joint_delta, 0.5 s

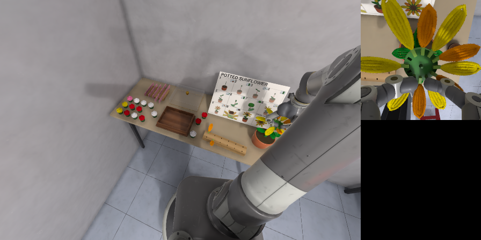R joints 36 17 0 111 -21 58 58, 456 -305 209, -1 -8 -100, -27 -96 8, 9, tips 0 -17 158, 30 115 164, 0 15 160, -30 116 164. Torso joints 702. Base. Camera 13 164 812, 58 6 -81, 10 -99 0

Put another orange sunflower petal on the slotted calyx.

R475445503511484555512501t500499500i500508494m500500500r500507494 B500500500
